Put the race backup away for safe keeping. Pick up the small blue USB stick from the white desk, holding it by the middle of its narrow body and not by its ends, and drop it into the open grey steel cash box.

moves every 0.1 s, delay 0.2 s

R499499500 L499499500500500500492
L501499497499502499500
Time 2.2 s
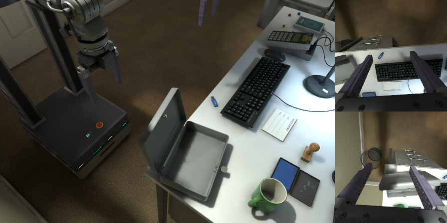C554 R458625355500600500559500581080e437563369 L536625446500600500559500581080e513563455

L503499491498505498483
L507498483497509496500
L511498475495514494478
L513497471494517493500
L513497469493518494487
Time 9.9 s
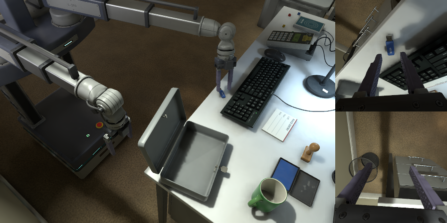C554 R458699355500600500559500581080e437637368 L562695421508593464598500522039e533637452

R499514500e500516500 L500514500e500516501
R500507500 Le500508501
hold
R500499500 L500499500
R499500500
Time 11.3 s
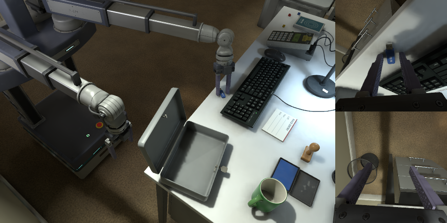C554 R458705355500600500559500581080e437643368 L562701421508593464598500522033e533643452

L500499500500500500494
hold
L499499499500500500494
hold
L499499499500500500494
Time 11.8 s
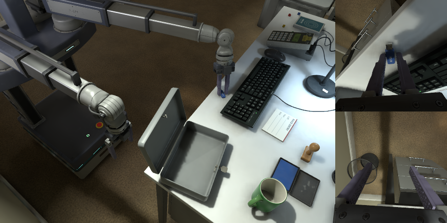C554 R458705355500600500559500581080e437643368 L562701422508593464598500522018e533643452

hold
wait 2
R500497500 L500497499
R500492500e500492500 L500491499e500492500
R499483500e500484500 L499482500e500484501
R499475501e500479500 L499474501e499479502
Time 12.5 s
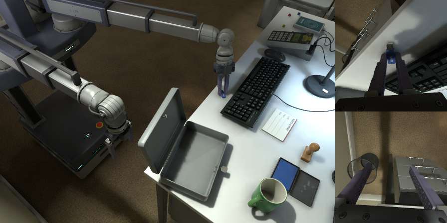C554 R458704354500600500559500581080e437642368 L562700421508593464598500522017e533642452

R499470500e500476500 L499469501e499476504
R500469500e500476500 L500468500e499476504
R499469500e500477500 L500469500e500477502
R499470500e500477500 L499471500e500477500
R499475500e500477500 L499476500e501477497
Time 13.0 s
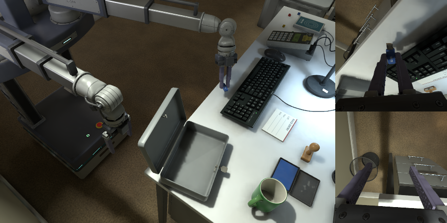C554 R458692355500600500559500581080e437629368 L562688421508592463598500522017e533629453

R500484500e500485500 L499485500e501485497
hold
hold
hold
hold
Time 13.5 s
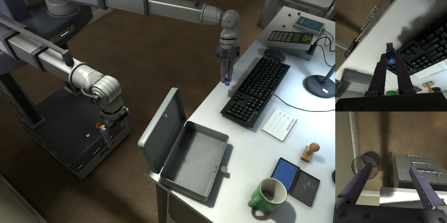C554 R458686354500600500559500581080e437623368 L562682421508593464598500522017e533623452

L495498491500503500500
L491498479500507500500
L485498464500512500500
L480498453499516500500
L478498448499517500500
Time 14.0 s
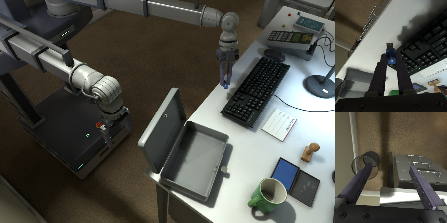C554 R458686355500600500559500581080e437623368 L559682413504593464599500513017e533623446

L477498447499518500500
L477498448499518500500
L477498447499518500500
L478498448500518500500
L478498448499518500500
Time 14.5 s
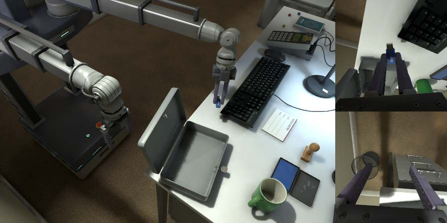C554 R458686354500600500559500581080e437623368 L547681386493593463598500481017e530623422

L477498448499518500500
L477498449499517500500
L479498451499517500500
L481498456499515501500
L486498467500511500500
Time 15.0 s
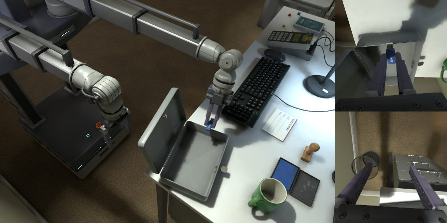C554 R458686354500600500559500581080e437623368 L536681360482592466587500451017e527623396

L490498480500507500500
L495498491
hold
hold
hold
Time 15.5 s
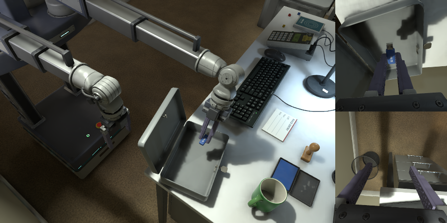C554 R458686354500600500559500581080e437623368 L532681350477592469581500442017e526623385

L500498501500501500500
L500499501
R499503501e500505500 L499503501e500505500
R499511501e500513500 L499511501e499513500
R499520500e500520500 L499520500e498520499
R500526500e500523500 L500526500e498523498
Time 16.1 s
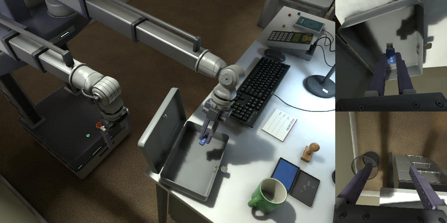C554 R458688355500600500559500581080e437625368 L532683350477592469581500441017e527625385

R500529500e500524500 L500529500e497524497
R500529501e500523500 L499528501e498523498
R499528501e500523500 L499526501e499523500
R499523501e500523500 L500521501e501523503
R499514500e500516500 L500513500e502516503
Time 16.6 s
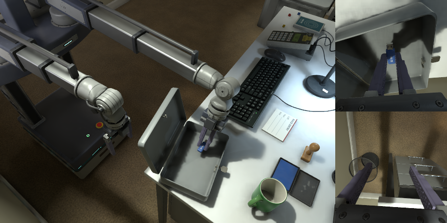C554 R458701355500600500559500581080e437638368 L532696350478593470581500441017e526638385

hold
hold
hold
hold
L500498501500500500521
